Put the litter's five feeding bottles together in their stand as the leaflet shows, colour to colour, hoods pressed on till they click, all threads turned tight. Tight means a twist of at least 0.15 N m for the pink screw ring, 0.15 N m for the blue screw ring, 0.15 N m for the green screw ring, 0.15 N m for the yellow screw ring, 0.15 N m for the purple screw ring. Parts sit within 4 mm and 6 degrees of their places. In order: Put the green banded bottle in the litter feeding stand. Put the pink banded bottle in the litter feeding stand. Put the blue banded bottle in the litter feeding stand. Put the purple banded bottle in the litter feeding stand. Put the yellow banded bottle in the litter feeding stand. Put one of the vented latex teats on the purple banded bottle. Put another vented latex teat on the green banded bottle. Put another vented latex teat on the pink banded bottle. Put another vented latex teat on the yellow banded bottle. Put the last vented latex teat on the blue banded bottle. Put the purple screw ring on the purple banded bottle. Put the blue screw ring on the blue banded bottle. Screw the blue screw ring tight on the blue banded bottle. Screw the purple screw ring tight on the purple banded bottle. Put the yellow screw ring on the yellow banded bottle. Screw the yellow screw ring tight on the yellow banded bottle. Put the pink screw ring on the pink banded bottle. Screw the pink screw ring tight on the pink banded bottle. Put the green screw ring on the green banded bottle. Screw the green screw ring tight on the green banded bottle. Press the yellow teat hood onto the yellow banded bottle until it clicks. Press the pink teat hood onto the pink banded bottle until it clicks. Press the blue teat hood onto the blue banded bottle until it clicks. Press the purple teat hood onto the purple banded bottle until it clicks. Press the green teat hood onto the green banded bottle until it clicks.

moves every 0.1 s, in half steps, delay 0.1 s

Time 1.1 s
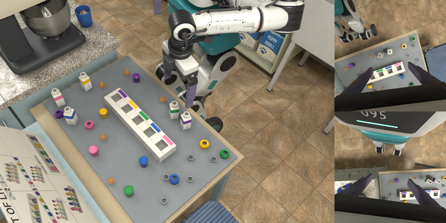C555 R481675500500600500549500413128e441619563 L507690403500600500549500413128e580628422

hold
B500500503
B500500509
B500500518
B500500528
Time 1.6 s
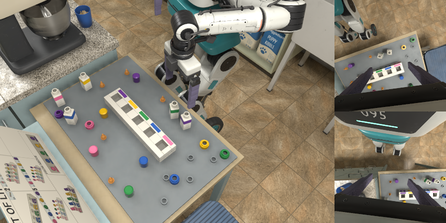C555 R482675498500600500551500414128e441619560 L511690403500600500551500414128e583628423

L502500499 B500500538
R502500499 B500500546
B500500553
L503500501 B500500559
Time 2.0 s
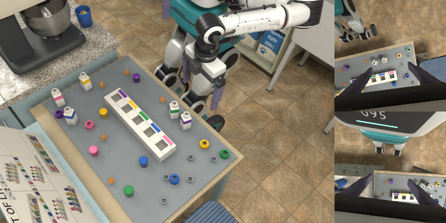C555 R491675489500600500564500423128e440619547 L535690400500600500564500423128e600629430

B500500566
L502500499 B500500571
B500500575
B500500578
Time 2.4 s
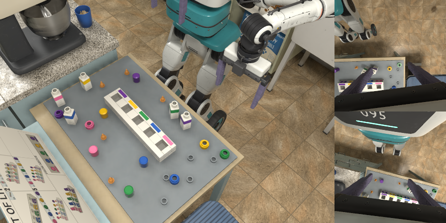C555 R505675480500600500579500439128e443619526 L567690402500600500579500439128e624629446

B500500580
R502500499 B500500580
L501500502 B500500580
R500500500 B500500579
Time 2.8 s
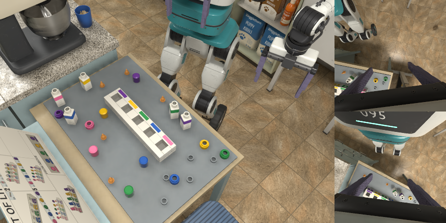C555 R520675474500600500590500457128e451619503 L598690412499600500590500457128e646629469

B500500576
B500500572
B500500568
B500500562
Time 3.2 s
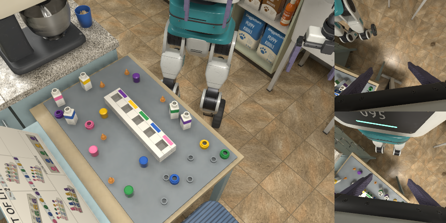C555 R537675472500600500598500478128e464619484 L627690428500600500598500478128e661629495

L499500498 B500500556
B500500548
B500500540
B500500532
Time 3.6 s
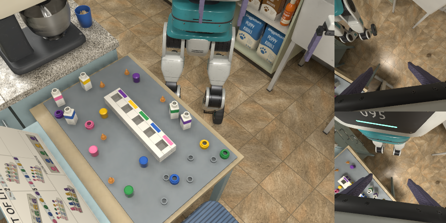C555 R549675472500600500600500495128e474619474 L645690444500600500600500494128e668629514

R497500499 L497500499 B500500523
B500500513
B502500504
L499498498 B512500500
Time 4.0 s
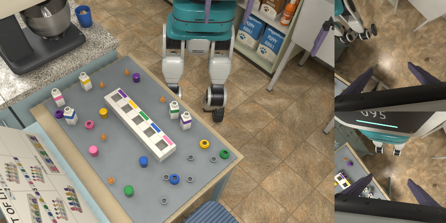C555 R551675472500600500600500498128e477619471 L648690447500600500600500498128e669629519

B528500500
B542500500
B550500500
B549500501
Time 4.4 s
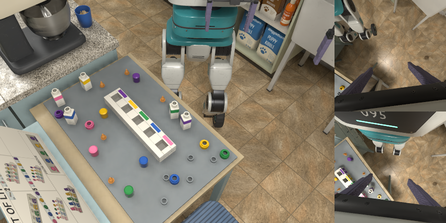C555 R551675453500600500600500498128e477619455 L647690428500600500600500498128e668628503

B541500501
B527500500
hold
B501500500
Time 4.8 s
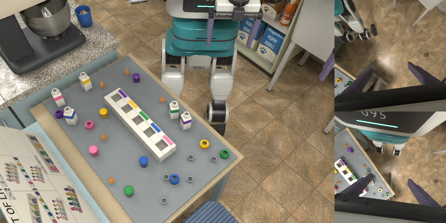C555 R551675443500600501600500498128e476619442 L647690417500600500600500498128e668628490

hold
R500500500 B502500500
B504500500
B505500500
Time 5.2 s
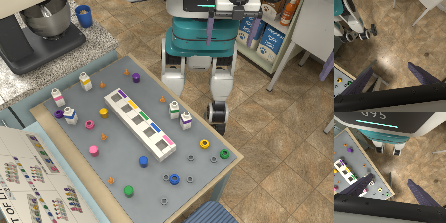C555 R551675443500600500600500498128e476619441 L647690418500600500600500498128e668628490

B505500500
B506500500
B507500500
B508500500
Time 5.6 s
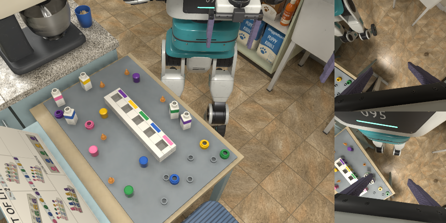C555 R551675441500600500600500498128e476619439 L647690415500600500600500498128e668628487

B508500500
B508500500
B509500500
B510500500
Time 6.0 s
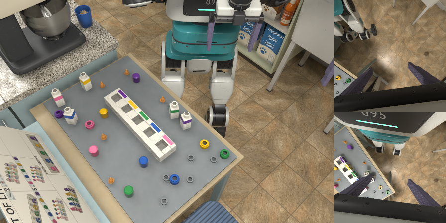C555 R551675437500600500600500498128e476619435 L647690412500600500600500498128e668628484

B510500500
B510500500
B511500500
B511500500
